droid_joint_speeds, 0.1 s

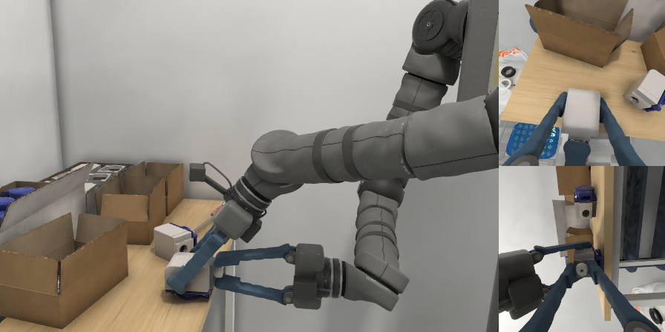R joints 10 13 -50 89 76 98 149, 559 -203 47, 83 -56 0, -5 -8 -100, 23. L joints 70 -10 -100 60 -152 57 41, 615 -240 40, 51 -34 -79, -56 -83 0, 54. Camera 852 421 389, -46 -86 -23, -88 47 2

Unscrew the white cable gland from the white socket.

[0.00, 0.00, 0.00, 0.00, 0.00, 0.00, 0.00, 0.88, 0.00, 0.00, 0.00, 0.00, 0.00, 0.00, 0.00, 0.65]
